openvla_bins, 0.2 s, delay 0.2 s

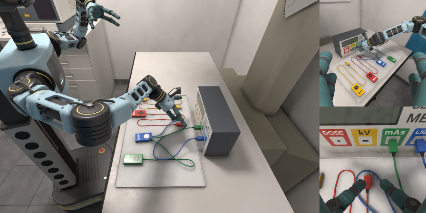R 101 33 782, 69 53 49, 1 67 -74, 112, tips 19 -92 115, 19 92 115, -19 19 131, -19 -18 131. L -261 -407 796, 62 71 -34, -73 37 -57, 112, tips 19 66 131, 19 -66 131, -19 -66 131, -19 66 131. Base. Camera 1457, 1 -74 -67

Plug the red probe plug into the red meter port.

128 132 132 129 128 126 255 128 128 128 128 128 128 128 128 128 128 128 128 128 128 128 128 128 128 255 128 128 128 128 128 128 128 128 128 128 128 128 128 128 128
